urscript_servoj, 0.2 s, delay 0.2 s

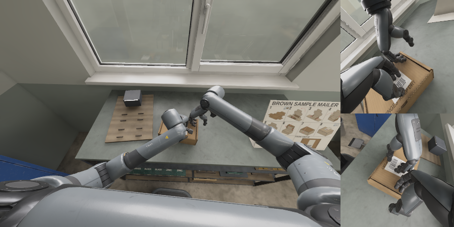R joints 37 43 -47 102 65 -82 -26, 513 -135 964, -12 -36 -92, 17 91 -38, 43, tips 17 17 123, 26 76 124, 6 76 124, -15 77 120. L joints 15 16 -50 110 6 -78 38, 470 -36 956, -10 -4 -99, -92 37 8, 30, tips 17 -24 124, 26 -70 125, 6 -70 124, -15 -70 121. Torso joints 796. Base. Head 5 52. Camera 124 7 1544, 61 5 -79, 9 -100 0
servoj([0.6447, 0.7529, -0.8150, 1.7886, 1.1383, -1.4373, -0.4470]) # right
rq_move(142) # right
set_thumb([0.017, 0.017, 0.123]) # right
set_index([0.026, 0.076, 0.124]) # right
set_middle([0.006, 0.076, 0.124]) # right
set_ring([-0.015, 0.077, 0.120]) # right
servoj([0.2692, 0.2722, -0.8683, 1.9198, 0.1040, -1.3600, 0.6692]) # left
rq_move(176) # left
set_thumb([0.017, -0.024, 0.124]) # left
set_index([0.026, -0.070, 0.125]) # left
set_middle([0.006, -0.070, 0.124]) # left
set_ring([-0.015, -0.070, 0.121]) # left
set_torso([0.796])
set_base([0.000, 0.000, 0.0000])
set_head([0.0885, 0.9070])

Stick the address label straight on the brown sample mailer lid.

servoj([0.6469, 0.7488, -0.8216, 1.7772, 1.1373, -1.4402, -0.4489]) # right
rq_move(132) # right
set_index([0.026, 0.079, 0.124]) # right
set_middle([0.006, 0.080, 0.126]) # right
set_ring([-0.015, 0.077, 0.121]) # right
servoj([0.1790, 0.3044, -0.9177, 2.0202, 0.0385, -1.3887, 0.6946]) # left
rq_move(175) # left
set_middle([0.006, -0.070, 0.126]) # left
set_base([0.000, 0.000, -0.0002])
